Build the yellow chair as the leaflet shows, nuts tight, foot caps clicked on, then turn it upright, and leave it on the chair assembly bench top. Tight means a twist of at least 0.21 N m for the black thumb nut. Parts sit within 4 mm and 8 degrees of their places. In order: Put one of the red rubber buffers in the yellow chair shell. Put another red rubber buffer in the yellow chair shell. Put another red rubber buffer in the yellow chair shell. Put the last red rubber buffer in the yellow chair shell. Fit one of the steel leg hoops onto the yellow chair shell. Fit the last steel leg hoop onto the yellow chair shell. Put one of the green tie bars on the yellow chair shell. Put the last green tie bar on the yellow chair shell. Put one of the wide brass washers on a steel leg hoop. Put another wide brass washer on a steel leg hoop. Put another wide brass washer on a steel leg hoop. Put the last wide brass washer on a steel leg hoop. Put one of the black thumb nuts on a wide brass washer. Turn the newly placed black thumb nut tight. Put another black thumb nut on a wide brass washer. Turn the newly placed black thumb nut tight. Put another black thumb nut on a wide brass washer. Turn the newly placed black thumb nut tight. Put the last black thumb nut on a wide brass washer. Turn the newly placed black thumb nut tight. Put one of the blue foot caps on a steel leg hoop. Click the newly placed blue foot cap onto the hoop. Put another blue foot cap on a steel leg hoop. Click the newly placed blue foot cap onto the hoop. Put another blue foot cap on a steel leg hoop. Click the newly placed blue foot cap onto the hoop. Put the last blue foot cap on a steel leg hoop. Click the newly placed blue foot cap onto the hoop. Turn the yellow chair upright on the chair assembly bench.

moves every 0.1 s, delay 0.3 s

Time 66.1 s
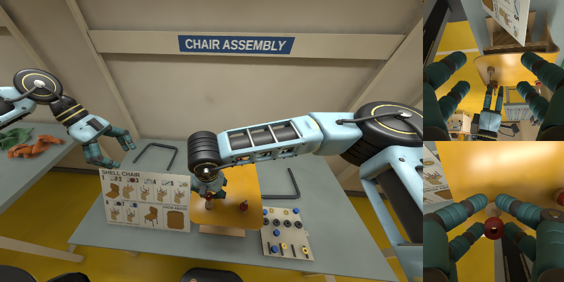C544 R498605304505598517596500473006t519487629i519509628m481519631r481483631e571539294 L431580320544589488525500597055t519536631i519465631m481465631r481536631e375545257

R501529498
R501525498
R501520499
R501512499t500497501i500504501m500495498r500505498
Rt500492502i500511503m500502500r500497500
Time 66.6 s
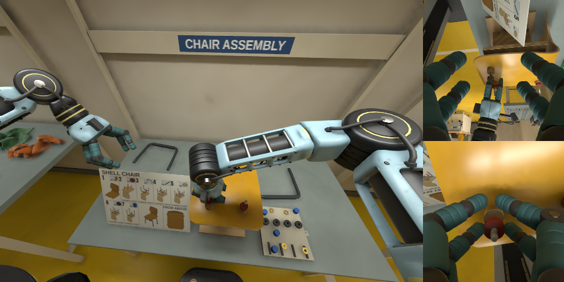C544 R498614304505598516596500473006t519487629i519509628m481519631r481483631e571543294 L431580320544589488525500597055t519536631i519465631m481465631r481536631e375545257

Rt500489502i500515503m500506501r500493501
Rt500491501i500513502m500506501r500492501
hold
Rr500497500
Ri500501500
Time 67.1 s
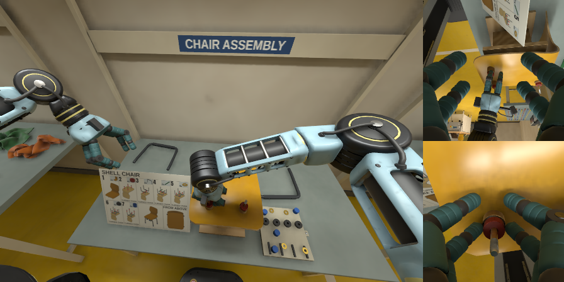C544 R498619304505598517596500473026t519478631i519520631m481523631r481479631e570546295 L431580320544589488525500597055t519536631i519465631m481465631r481536631e375545257

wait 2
R501488499
R501476499
R503459500e506478496
R508452501499502501500t500499500i500501500m500501500r500499500
R526460507498508503500
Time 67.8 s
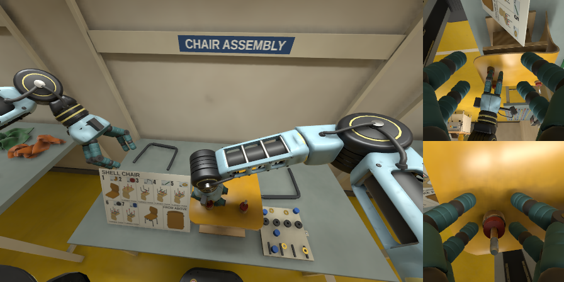C544 R498618304505598517596500473034t519475631i519525631m481526631r481474631e570545295 L431580320544589488525500597055t519536631i519465631m481465631r481536631e375545257

R546477514496514506500t500498500i500502500m500502500r500498500
R563496520495519508500
R572508523494521509500i500502500
R575514523494523509500t500499500
R575516523494523508500
